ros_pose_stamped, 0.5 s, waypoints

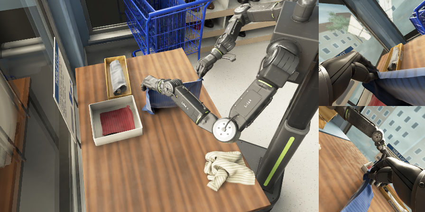R 390 81 1025, 18 33 -93, 46 81 37, 0, tips 15 48 102, 17 58 105, 5 34 103, -11 41 102, -23 43 92. L 607 263 1026, 46 -12 -88, -85 23 -48, 0, tips 14 -31 105, 22 -40 105, 3 -41 107, -11 -39 102, -23 -40 92. Base. Camera 124 1065 1906, 31 -60 -74, -90 -43 -3
right_pose: {position: {x: 0.3904, y: 0.0806, z: 1.0252}, orientation: {x: 0.251, y: 0.949, z: 0.185, w: 0.046}}
right_gripper: {position: 0.0000}
right_thumb: {thumb_x: 0.0151, thumb_y: 0.0480, thumb_z: 0.1018}
right_index: {index_x: 0.0173, index_y: 0.0576, index_z: 0.1054}
right_middle: {middle_x: 0.0046, middle_y: 0.0341, middle_z: 0.1026}
right_ring: {ring_x: -0.0108, ring_y: 0.0412, ring_z: 0.1022}
right_little: {little_x: -0.0233, little_y: 0.0430, little_z: 0.0920}
left_pose: {position: {x: 0.6068, y: 0.2630, z: 1.0263}, orientation: {x: -0.590, y: 0.769, z: -0.197, w: 0.150}}
left_gripper: {position: 0.0000}
left_thumb: {thumb_x: 0.0139, thumb_y: -0.0313, thumb_z: 0.1051}
left_index: {index_x: 0.0221, index_y: -0.0400, index_z: 0.1049}
left_middle: {middle_x: 0.0032, middle_y: -0.0407, middle_z: 0.1068}
left_ring: {ring_x: -0.0107, ring_y: -0.0386, ring_z: 0.1017}
left_little: {little_x: -0.0227, little_y: -0.0403, little_z: 0.0922}
base: {forward: 0.0000, left: 0.0000, turn_left: 0.000}

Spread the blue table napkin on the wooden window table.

right_pose: {position: {x: 0.3580, y: 0.1186, z: 0.9765}, orientation: {x: 0.262, y: 0.951, z: 0.161, w: 0.041}}
right_thumb: {thumb_x: 0.0152, thumb_y: 0.0610, thumb_z: 0.0950}
right_index: {index_x: 0.0175, index_y: 0.0444, index_z: 0.1022}
right_middle: {middle_x: 0.0041, middle_y: 0.0333, middle_z: 0.1020}
right_ring: {ring_x: -0.0108, ring_y: 0.0411, ring_z: 0.1022}
right_little: {little_x: -0.0232, little_y: 0.0430, little_z: 0.0920}
left_pose: {position: {x: 0.5748, y: 0.3021, z: 0.9766}, orientation: {x: -0.594, y: 0.773, z: -0.178, w: 0.135}}
left_thumb: {thumb_x: 0.0149, thumb_y: -0.0554, thumb_z: 0.0943}
left_index: {index_x: 0.0161, index_y: -0.0294, index_z: 0.1002}
left_middle: {middle_x: 0.0044, middle_y: -0.0320, middle_z: 0.1016}
left_ring: {ring_x: -0.0107, ring_y: -0.0385, ring_z: 0.1016}
left_little: {little_x: -0.0226, little_y: -0.0402, little_z: 0.0922}
base: {forward: -0.0001, left: -0.0001, turn_left: 0.000}
